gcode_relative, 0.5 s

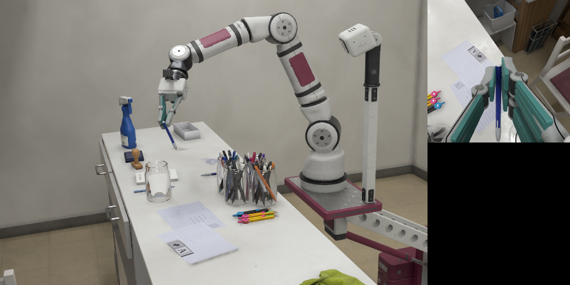R 865 106 293, 39 67 -64, 86 -50 0, 7. Camera 1151 1738 727, -24 -92 -30, -96 27 -5

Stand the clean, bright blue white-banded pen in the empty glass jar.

G91 G1 X38.9 Y-60.0 Z-16.8 A6.7 B-4.2 C-3.9 S0.0
